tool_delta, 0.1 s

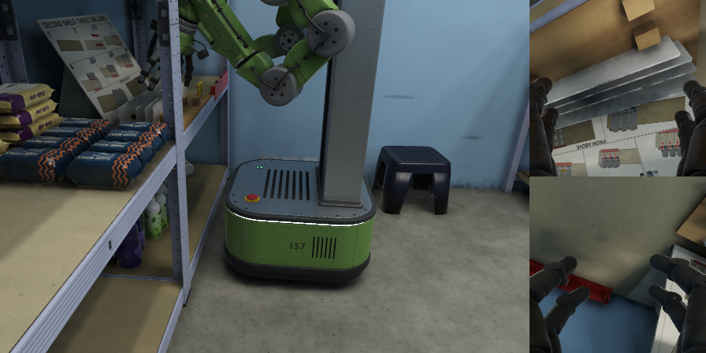R -382 232 1585, -35 94 3, 34 15 -93, 73, tips 18 -49 147, 18 40 147, -18 41 147, -18 -40 147. L -265 226 1190, -40 91 13, -47 -8 -88, 126, tips 18 74 147, 18 -74 147, -18 -74 147, -18 74 147. Base. Camera 817, 1 39 92, 100 -3 0

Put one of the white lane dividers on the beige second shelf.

R497566487498502477482t500509500i500488500m500488500r500512500 L500500500i500500500m500501500r500501500 B500500500
